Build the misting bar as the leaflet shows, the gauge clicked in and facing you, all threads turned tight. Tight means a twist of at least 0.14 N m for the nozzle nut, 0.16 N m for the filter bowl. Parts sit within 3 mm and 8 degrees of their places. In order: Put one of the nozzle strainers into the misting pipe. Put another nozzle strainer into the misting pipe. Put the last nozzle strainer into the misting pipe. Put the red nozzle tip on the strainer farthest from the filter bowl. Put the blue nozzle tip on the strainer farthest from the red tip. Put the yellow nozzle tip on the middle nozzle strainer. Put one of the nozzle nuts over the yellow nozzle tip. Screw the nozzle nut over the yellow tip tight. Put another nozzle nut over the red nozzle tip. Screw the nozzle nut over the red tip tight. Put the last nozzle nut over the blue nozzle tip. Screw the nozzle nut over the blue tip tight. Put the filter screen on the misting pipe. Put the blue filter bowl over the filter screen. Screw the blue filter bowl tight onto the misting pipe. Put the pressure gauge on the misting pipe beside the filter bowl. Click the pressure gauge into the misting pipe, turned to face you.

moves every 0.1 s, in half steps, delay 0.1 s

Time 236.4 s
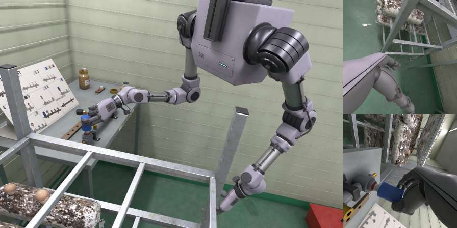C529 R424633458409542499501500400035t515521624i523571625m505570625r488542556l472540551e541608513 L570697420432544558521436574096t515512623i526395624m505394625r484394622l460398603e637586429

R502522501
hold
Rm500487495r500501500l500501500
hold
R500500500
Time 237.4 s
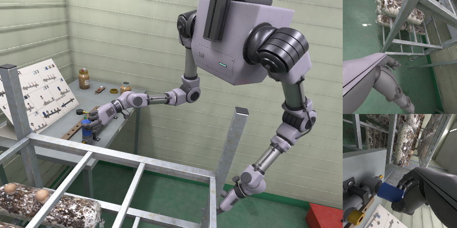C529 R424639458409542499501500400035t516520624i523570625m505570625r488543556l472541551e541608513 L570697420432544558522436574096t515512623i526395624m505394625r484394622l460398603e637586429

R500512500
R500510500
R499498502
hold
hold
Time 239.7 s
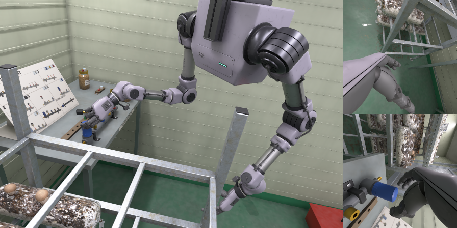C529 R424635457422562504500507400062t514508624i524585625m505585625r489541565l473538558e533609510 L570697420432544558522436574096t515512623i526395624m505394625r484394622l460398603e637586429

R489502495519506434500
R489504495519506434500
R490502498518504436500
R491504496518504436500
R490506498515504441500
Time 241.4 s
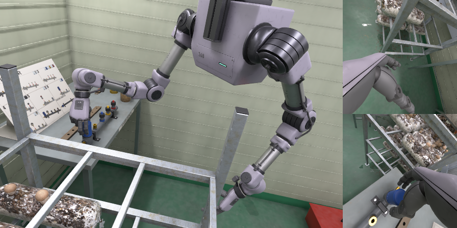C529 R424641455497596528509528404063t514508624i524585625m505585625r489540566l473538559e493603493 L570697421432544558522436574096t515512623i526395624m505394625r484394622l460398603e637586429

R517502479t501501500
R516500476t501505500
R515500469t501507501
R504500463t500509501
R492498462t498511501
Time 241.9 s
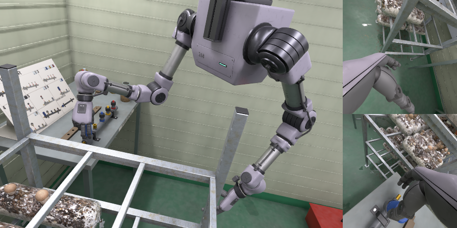C529 R429641449498596528509528404069t518501624i524585625m505585625r489540566l473538559e497604487 L571697421432544558521436574096t515512623i526395624m505394625r484394622l460398603e637586429

R478498469t495512500
R467498480t492511500
R459498494
R459500509t488500499
R469502524t491494499
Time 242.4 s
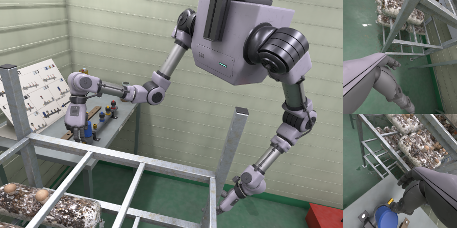C529 R423641443498596528508528404051t517520624i524585625m505585625r489540566l473538559e493602481 L570697420432544558521436574096t515512623i526395624m505394625r484394622l460398603e637586429

R478502532t493490500
R493502538t497487500
R506502539t501486501
R519502534t504487500
R530502521t507490500
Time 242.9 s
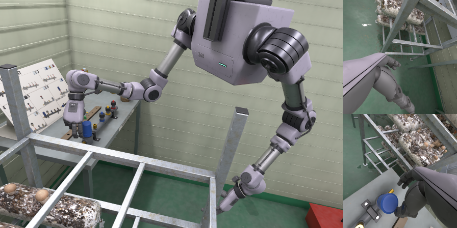C529 R420641451497596528509528404061t505510624i524585625m505585625r489540566l473538559e490601487 L570697420432544558522436574096t515512623i526395624m505394625r484394622l460398603e637586429

R536502506t509495500
R535502495t510500501
R529502482t509503501
R520500472t506506501
R507500466t503508501
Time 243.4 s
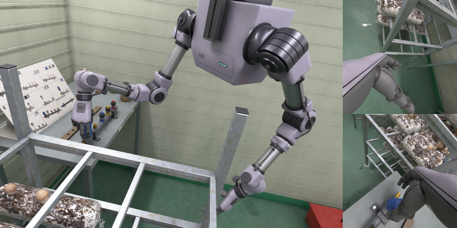C529 R428641451497596528509528404071t518499624i524585625m505585625r489540566l473538559e496604489 L570697421432544558522436574096t515512623i526395624m505394625r484394622l460398603e637586429

R495500465t500510500
R480500470t497511500
R469498476t495511500
R462498493t489509500
R458498508t486504500
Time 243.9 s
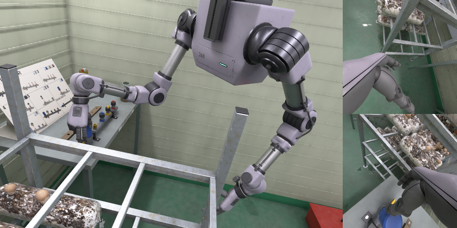C529 R426641443498596528508528404058t527513624i524585625m505585625r489540566l473538559e495602481 L571697420432544558521436574096t515512623i526395624m505394625r484394622l460398603e637586429

R466502525t487497500
R477504534t491491501
R494504541t495487501
R507504540t499485501
R521502533t503486500
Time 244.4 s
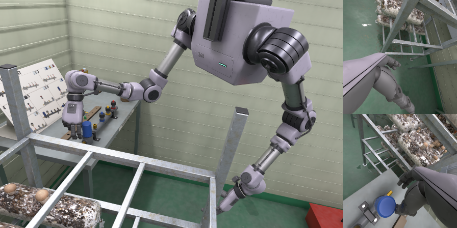C529 R419641449497596528509528404054t507516624i524585625m505585625r489540566l473538559e489601485 L570697420432544558522436574096t515512623i526395624m505394625r484394622l460398603e637586429

R531502524t507489500
R536502508t510494500
R535502495t510499501
R527502481t508503501
R520500472t505506501
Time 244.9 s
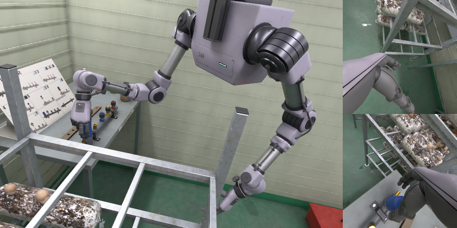C529 R427642452497596528509528404071t515499624i524585625m505585625r489540566l473538559e495604490 L570697421432544558522436574096t515512623i526395624m505394625r484394622l460398603e637586429

R507500466t502509501
R495500465t500511500
R480500470t497512500
R468498478t495512500
R460498492t493508500
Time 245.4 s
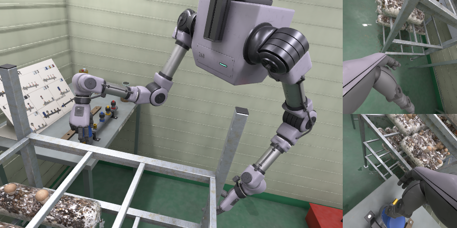C529 R427642444498596528508528404064t526507624i524585625m505585625r489540566l473538559e496603483 L571697420432544558521436574096t515512623i526395624m505394625r484394622l460398603e637586429

R458498508t490504500
R466502525t489496500
R477504536t488491501
R491504542t491485501
R504504543t496483501
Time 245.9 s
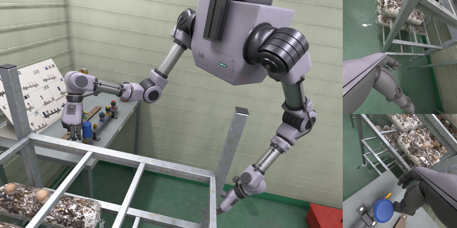C529 R419641447497596528509528404050t511521624i524585625m505585625r489540566l473538559e489600483 L570697420432544558522436574096t515512623i526395624m505394625r484394622l460398603e637586429

Rt501484500
R506502511t505487500
Rt506493500
Rt506498500
R501502503t505501500
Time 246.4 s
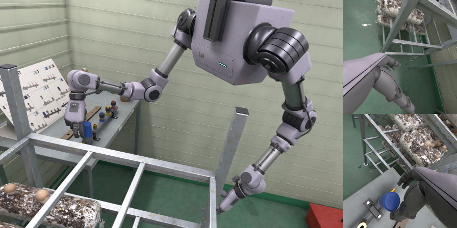C529 R420642451497596528509528404069t511501624i524585625m505585625r489540566l473538559e490601488 L570697420432544558522436574096t515512623i526395624m505394625r484394622l460398603e637586429

R511502509t505503500
R527500513t504504500
R536502506t504505501
R537502494t503506501
R528500479t502506501
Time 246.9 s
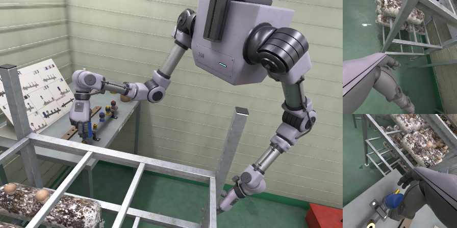C529 R426642453497596528509528404067t516503624i524585625m505585625r489540566l473538559e494603491 L570697421432544558522436574096t515512623i526395624m505394625r484394622l460398603e637586429

R519500469t501507500
R507500462t499507500
R493498460
R477498467t496507500
R464498477t494505500
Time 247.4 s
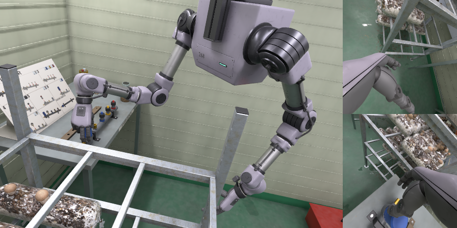C529 R429642445498596528509528404061t521510625i524585625m505585625r489540566l473538559e498604484 L571697420432544558521436574096t515512623i526395624m505394625r484394622l460398603e637586429

R456498492t491502500
R450496505t490501500
R452496521t484500500
R458498534t479498500
R472500547t476490500
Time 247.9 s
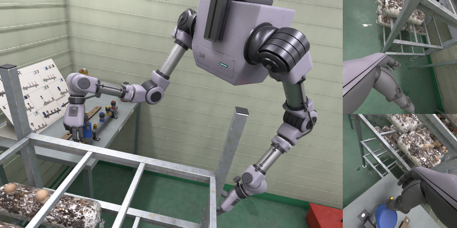C529 R422642444499596528507528404047t529523623i524585625m505585625r489540566l473538559e491601482 L571697420432545558521436574096t515512623i526395624m505394625r484394622l460398603e637586429

R495504554t480480500
R520506547t488477499
R530504532t495481499
R519500521t500489499
R505498519496496498500t510501502
